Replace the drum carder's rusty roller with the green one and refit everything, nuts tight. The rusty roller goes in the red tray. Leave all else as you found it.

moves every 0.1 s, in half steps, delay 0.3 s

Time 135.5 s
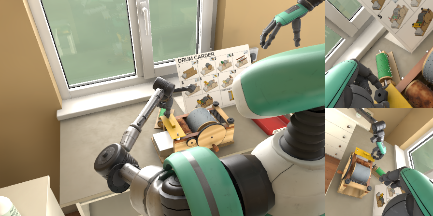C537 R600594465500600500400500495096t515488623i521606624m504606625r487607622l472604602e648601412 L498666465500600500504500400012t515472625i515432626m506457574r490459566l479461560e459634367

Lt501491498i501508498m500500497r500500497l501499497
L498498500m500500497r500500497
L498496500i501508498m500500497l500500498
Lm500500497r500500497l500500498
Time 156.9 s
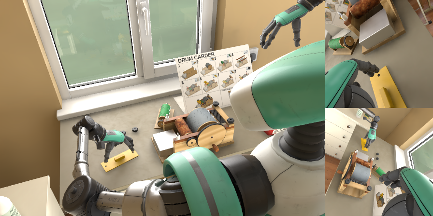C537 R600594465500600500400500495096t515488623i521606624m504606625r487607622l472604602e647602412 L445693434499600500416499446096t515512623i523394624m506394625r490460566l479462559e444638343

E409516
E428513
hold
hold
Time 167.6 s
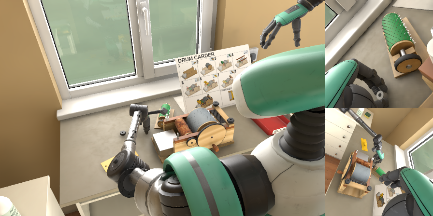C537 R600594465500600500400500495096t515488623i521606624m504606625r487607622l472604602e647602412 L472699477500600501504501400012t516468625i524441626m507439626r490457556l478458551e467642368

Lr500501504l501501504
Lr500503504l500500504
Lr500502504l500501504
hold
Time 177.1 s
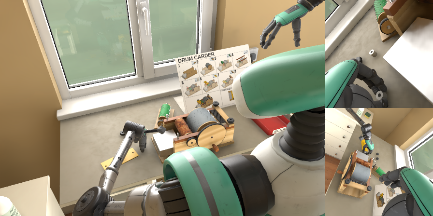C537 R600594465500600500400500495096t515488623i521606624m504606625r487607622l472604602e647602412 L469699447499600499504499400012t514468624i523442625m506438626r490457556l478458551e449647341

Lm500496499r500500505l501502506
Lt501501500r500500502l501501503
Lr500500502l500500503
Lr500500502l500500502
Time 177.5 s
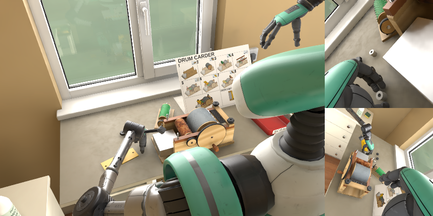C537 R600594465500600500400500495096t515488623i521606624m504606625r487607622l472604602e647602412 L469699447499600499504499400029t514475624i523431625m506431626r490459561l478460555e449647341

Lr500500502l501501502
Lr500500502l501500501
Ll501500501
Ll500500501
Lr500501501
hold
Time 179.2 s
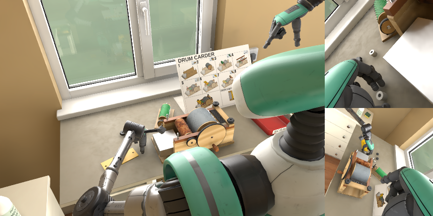C537 R600594465500600500400500495071t515488623i515605624m506544576r490540569l478538565e647602412 L469699447499600499504499400030t515475624i523431625m506431625r490460566l479461560e449647341

R486522497t500511501i500488501e517506488 L500496500
R479540493t500515501i500485501e524512485 L500492500
R471554491i500489500 L500490500
R463568491t500510500i500489500 L500490500
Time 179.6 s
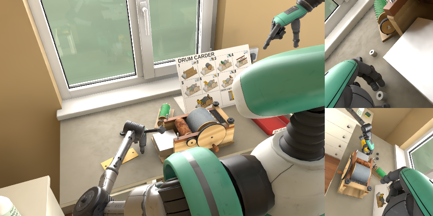C537 R599597465500600500400500495062t515494625i515598626m506544575r490540566l478539560e649602412 L469698447499600499504499400030t515475624i523431625m506431625r490460566l479461560e449647341

R457578490t500512500i500488500 L500492500
R453586489500502500500t500512500i500489500 L500490500
R452588486t500510500i500494500 L500490500
R452588486500500500500t500508500i500495500 L500490500
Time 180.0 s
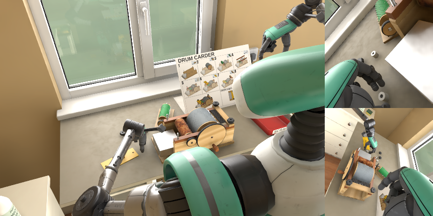C537 R591611462500600500400500495039t515509625i515582626m506544575r490540566l478539560e653609409 L469696447499600499504499400030t515475624i523431625m506431625r490460566l479461560e448647341

R452588486t500506499i500490499m500500499r500500499l500501499 L500488500
R450588486t500498500i500499500 L500488500
R452588486502500500500t500501500i500498500 L500490500
R454588487i500502500m500500501 L500492500
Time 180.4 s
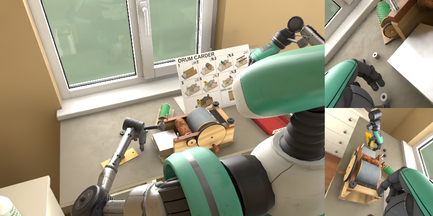C537 R580631459500600500400500496022t515521625i516572625m506544574r490540566l478539560e655617407 L469694447499600499504499400030t515475624i523431625m506431625r490460566l479461560e448646341

R456584487500500500500r500500501 L500492498
R462572489 L500492498
R467558490 L500494500
R477542494 L500494500
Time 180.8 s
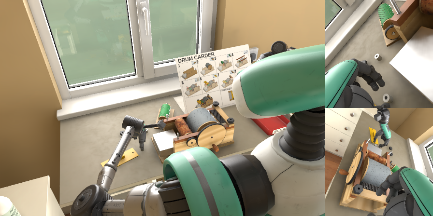C537 R570650456500600500400500495021t515521625i516572625m506544574r490540566l478539559e653624406 L469692447499600499504499400030t515475624i523431625m506431625r490460566l479461560e448645341

R484528496
R493516496 L500496500
hold
hold
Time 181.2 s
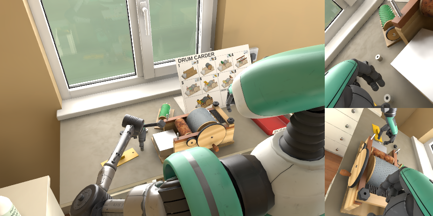C537 R564660455500600499400500496021t515521625i516572625m506544575r490540566l478540559e651628406 L469691447499600499504499400030t515475624i523431625m506431625r490460566l479461560e447645341

hold
hold
R490496498500498498500
R481494493
R478494491500496500500
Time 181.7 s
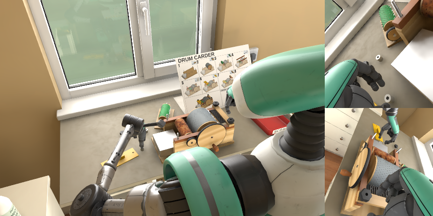C537 R564660455500600500400500496021t515521625i516572625m506544575r490540566l478540559e651628406 L469691447499600499504499400030t515475624i523431625m506431625r490460566l479461560e447645341

R481494491
hold
R499498498
R500500498
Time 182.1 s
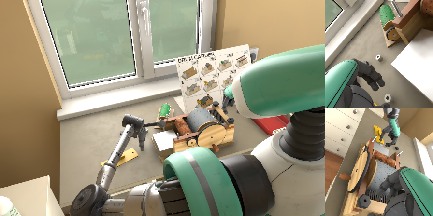C537 R560659453500600500400500493021t515521625i516572625m506544575r490540566l478540559e649629407 L469691447499600499504499400030t515475624i523431625m506431625r490460566l479461560e447645341

hold
R500502498
R500508490
R502516484
R501524486
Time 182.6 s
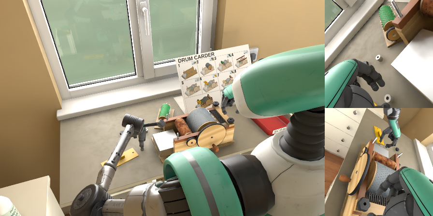C537 R560659453500600500400500493021t515521625i516572625m506544575r490540566l478540559e649629407 L469691447499600499504499400030t515475624i523431625m506431625r490460566l479461560e447645341

R500528492
R501528496
R500522498
R500512498
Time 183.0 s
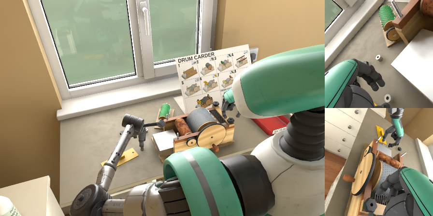C537 R560664450500600500400500493021t515521625i516572625m506544575r490540566l478540559e650630405 L469691447499600499504499400030t515475624i523431625m506431625r490460566l479461560e447645341

hold
hold
Rt500503500i500498500
Rt500505500i500496500
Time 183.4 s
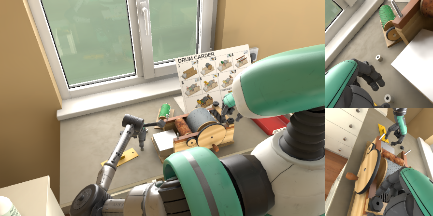C537 R560667450500600500400500493021t515521625i516572625m506544575r490540566l478540559e651631405 L469691447499600499504499400030t515475624i523431625m506431625r490460566l479461560e447645341

Rt500505500
Rt499505500i499496500
Rt499505500i499496500
R500500500t500505500i500496500
Rt500502499i500498499m500500499r500500499
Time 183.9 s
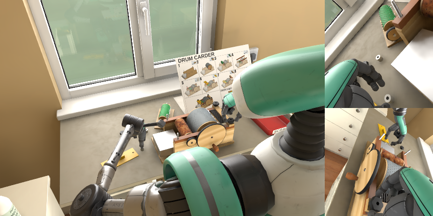C537 R560667450500600500400500493014t515527625i515568625m506544575r490540566l478540559e651631405 L469691447499600499504499400030t515475624i523431625m506431625r490460566l479461560e447645341

Rt501506498i501493498m500500498r500501498l501500499
Rt501508498i501491498m500500497r500500497l501500497
Rt501508498i501492498m500500497r500500497
Rm500500497r500500497l501500497
Rm500500497r500500497
Rm500500497r500500497l500500498
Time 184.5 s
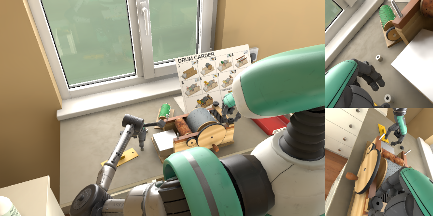C537 R560667450500600500400500493011t515529624i515566625m506544572r490540563l479540557e651631405 L469691447499600499504499400030t515475624i523431625m506431625r490460566l479461560e447645341

hold
Rm500500497r500500497l500500498
hold
Rm500500497r499501498l500501498
hold
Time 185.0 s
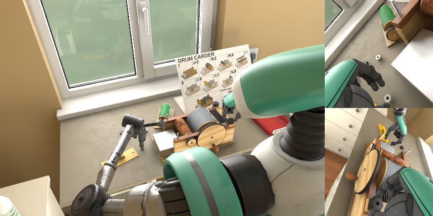C537 R560667450500600500400500493011t515529624i515566625m507544567r491540559l479540554e651631405 L469691447499600499504499400030t515475624i523431625m506431625r490460566l479461560e447645341

Rm500500497r500501499l500501499
hold
Rm500501498r500501499l500501499
hold
hold
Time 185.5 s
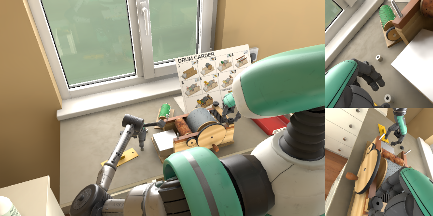C537 R560667450500600500400500493011t515529624i515566625m507544564r490541557l479541552e651631405 L469691447499600499504499400030t515475624i523431625m506431625r490460566l479461560e447645341

Rt501504499i501496499m500499502r500499501l500499501
Rt500496500i500504500r500499503l500499502
Rt500495500i500505500m500499503l501499503
Ri499504500m500500503r500500503
Rt501498500
Rt502500500m500500502r500500502l500500501
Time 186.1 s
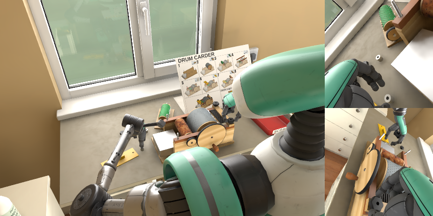C537 R560667450500600500400500493016t515526624i515570625m507544565r490540559l478541553e651631405 L469691447499600499504499400030t515475624i523431625m506431625r490460566l479461560e447645341

Rt502501500i500499500l500500501
Rt501505500i501495500m500500501l500500501
Rt500510499i501490499m500500501r500500501
Rt500513498i502487498l500500501
Rt497510498m500500501
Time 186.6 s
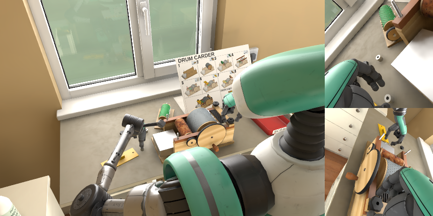C537 R560667450500600500400500493016t517526624i515570625m507544567r490540562l479540555e651631405 L469691447499600499504499400030t515475624i523431625m506431625r490460566l479461560e447645341

Rt497510498i502489498r500500501
Rt496510497i503489497m500500501
Rt495511497i504489497
Rt494512498i505488497
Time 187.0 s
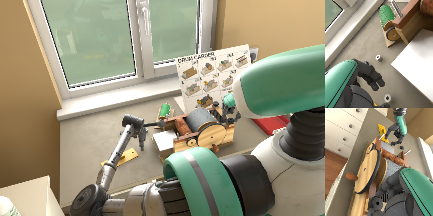C537 R560667450500600500400500493011t515529625i516566625m507544568r490540563l478540556e651631405 L469691447499600499504499400030t515475624i523431625m506431625r490460566l479461560e447645341

Rt495514498i505488497
Rt496515498i504488497
R500500502t498515498i502488497l501500501
Rt500515498i501489497
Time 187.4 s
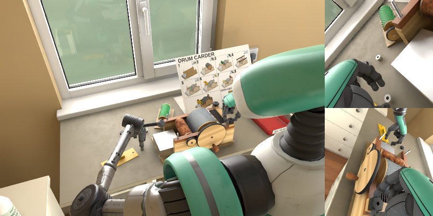C537 R560667450500600500400500493009t508530625i522563625m507544569r490540563l478540556e651631405 L469691447499600499504499400030t515475624i523431625m506431625r490460566l479461560e447645341

Rt496503499i504499500
Rt495500499i505503500
Rt496499499i504504500
Rt501496500i499506500
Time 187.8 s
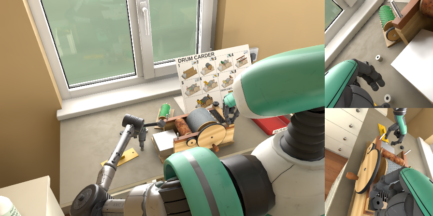C537 R560667450500600500400500494002t501534625i529559625m507544569r490540563l479540557e651631405 L469691447499600499504499400030t515475624i523431625m506431625r490460566l479461560e447645341

Rt509492500i491508500
Rt515492500i485508500
Rt516494500i486505500m500500501
Rt510501500i492499500
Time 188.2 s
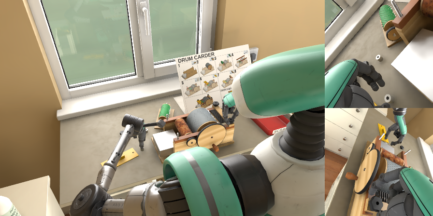C537 R560667450500600500400500493012t504528624i526568625m507544569r490540563l479540557e651631405 L469691447499600499504499400030t515475624i523431625m506431625r490460566l479461560e447645341

Rt504508499i497492499
Rt501512498i501488498
Rt498511498i502488498
hold
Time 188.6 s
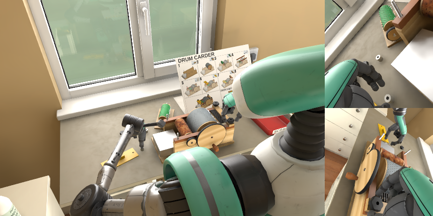C537 R560667450500600500400500493013t517528624i515568625m507544570r490540563l479540557e651631405 L469691447499600499504499400030t515475624i523431625m506431625r490460566l479461560e447645341

Rt496510498i502489498
Rt496511497i504489497
Rt495512497i505489497
Rt495513498i505488497
Rt496514498i505488497
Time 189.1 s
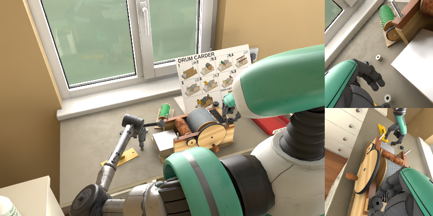C537 R560667450500600500400500493011t513529624i517566625m507544570r490540563l479540557e651631405 L469691447499600499504499400030t515475624i523431625m506431625r490460566l479461560e447645341

Rt497515498i503487497
Rt499515498i501488497
Rt496504499i503498500
Rt496501499i504501500
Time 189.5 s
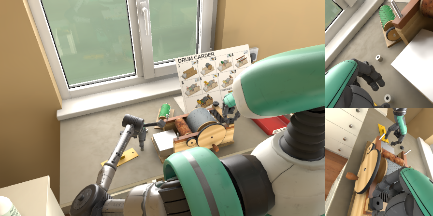C537 R560667450500600500400500493007t506531625i525562625m507544570r490540563l479540557e651631405 L469691447499600499504499400030t515475624i523431625m506431625r490460566l479461560e447645341

Rt495499499i505503500
Rt498498500i501505500
Rt506494500i495508500
Rt513492500i487508500
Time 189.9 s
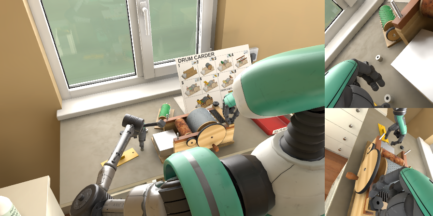C537 R560667450500600500400500493004t499533624i530560625m507544570r490540563l479540557e651631405 L469691447499600499504499400030t515475624i523431625m506431625r490460566l479461560e447645341

Rt517493500i485506500
Rt512498500i489501500
Rt507505499i496495499
Rt502511499i500489499
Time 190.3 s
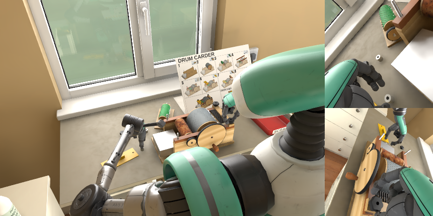C537 R560667450500600500400500493015t507527624i522570625m507544570r490540563l479540557e651631405 L469691447499600499504499400030t515475624i523431625m506431625r490460566l479461560e447645341

Rt500512498i501488498
Rt498510498
Rt497510498i502489498
Rt496510497i504489497
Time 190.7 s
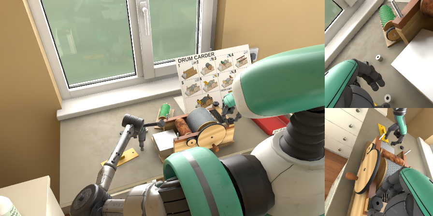C537 R560667450500600500400500493011t516529624i515567625m507544570r490540563l479540557e651631405 L469691447499600499504499400030t515475624i523431625m506431625r490460566l479461560e447645341

Rt495511497i505489497
Rt495512498i506488497
Rt496514498i505488497
Rt497515498i504487497
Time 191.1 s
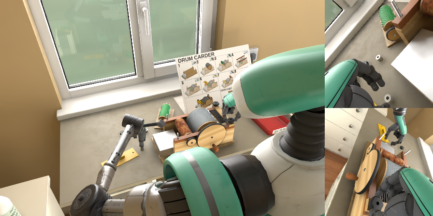C537 R560667450500600500400500493010t511529624i519565625m507544570r490540563l479540557e651631405 L469691447499600499504499400030t515475624i523431625m506431625r490460566l479461560e447645341

Rt498515498
Ri500489497
Rt496502499i503500500
Rt495499500i505503501
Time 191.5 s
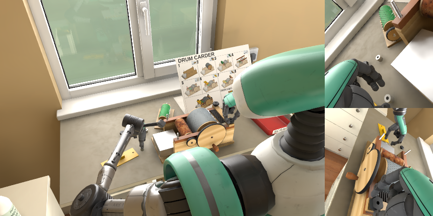C537 R560667450500600500400500494004t503533625i527560625m507544570r490540563l479540557e651631405 L469691447499600499504499400030t515475624i523431625m506431625r490460566l479461560e447645341

Rt496498500i503505501
Rt503495500i498507500
Rt511493500i490508500
Rt517492500i485507500
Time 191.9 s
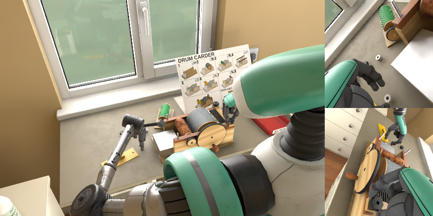C537 R560667450500600500400500493005t497532625i532562625m507544570r490540563l479540557e651631405 L469691447499600499504499400030t515475624i523431625m506431625r490460566l479461560e447645341

Rt515496500i487503500
Rt509502499i493497499
Rt503509498i499491498
Rt500512498i501488498
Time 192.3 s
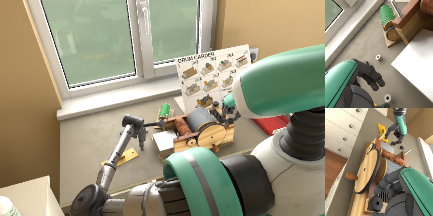C537 R560667450500600500400500493017t514525625i517571625m507544570r490540563l479540557e651631405 L469691447499600499504499400030t515475624i523431625m506431625r490460566l479461560e447645341

Rt498510498i502489498
Rt497510498
Rt497510498i503489498
Rt496511497i504489497
Rt495512497i505488497
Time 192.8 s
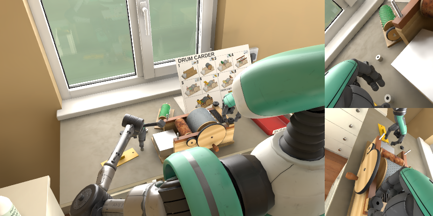C537 R560667450500600500400500493011t516529624i516567625m507544570r490540563l479540557e651631405 L469691447499600499504499400030t515475624i523431625m506431625r490460566l479461560e447645341

Rt495513498i505488497
Rt496514498i504488497
Rt497515498i502488497
Ri501488497
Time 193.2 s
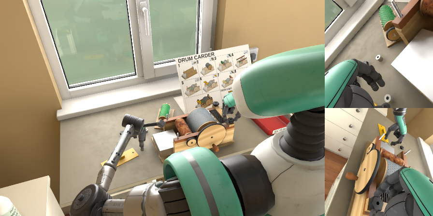C537 R560667450500600500400500493010t510529624i521565625m507544570r490540563l479540557e651631405 L469691447499600499504499400030t515475624i523431625m506431625r490460566l479461560e447645341

Rt496504499i503499500
Rt495500500i504502501
Rt495499500i504504500
Rt500497500i501505500
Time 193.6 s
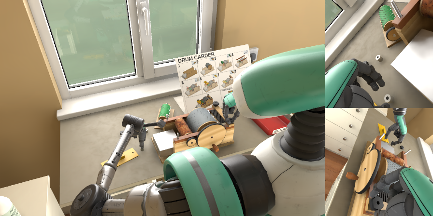C537 R560667450500600500400500494003t502534624i528559625m507544570r490540563l479540557e651631405 L469691447499600499504499400030t515475624i523431625m506431625r490460566l479461560e447645341

Rt508493500i494508500
Rt515492500i486508500
Rt516494500i484506500
Rt511499499i490500499
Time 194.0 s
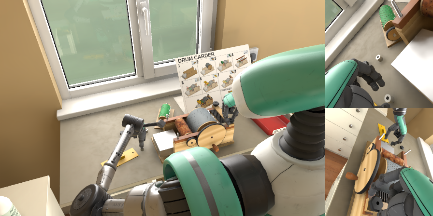C537 R560667450500600500400500493009t501530625i530566625m507544570r490540563l479540557e651631405 L469691447499600499504499400030t515475624i523431625m506431625r490460566l479461560e447645341

Rt505506499i497493499
Rt502511498i501488499
Rt500512498i501488498
Rt498510498i502489498
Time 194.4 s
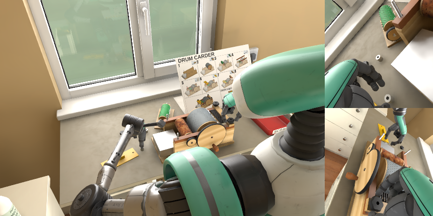C537 R560667450500600500400500493016t516526624i515570625m507544570r490540563l479540557e651631405 L469691447499600499504499400030t515475624i523431625m506431625r490460566l479461560e447645341

Rt497510498
Rt496511497i504489497
Rt495512498i505489497
Rt495513498i506488497
